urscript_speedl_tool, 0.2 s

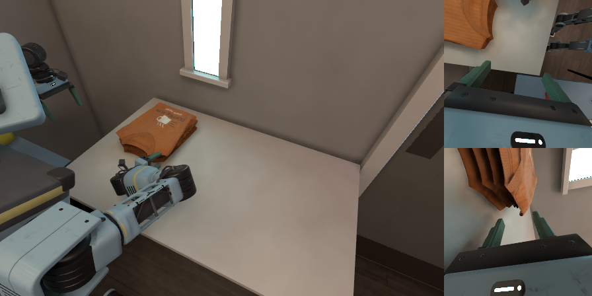R -247 820 740, 47 25 85, 13 -97 22, 60. L -574 576 764, 21 97 -12, -48 0 -88, 108. Base. Camera 887, 4 70 71, 100 -5 0

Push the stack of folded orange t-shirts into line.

speedl(in_tool([-0.001, 0.013, 0.026, -0.06, 0.00, 0.01]), a=5) # right
rq_move(116) # right
speedl(in_tool([0.000, 0.000, 0.000, 0.00, 0.00, 0.00]), a=5) # left
rq_move(5) # left
set_base([0.000, 0.000, 0.00])
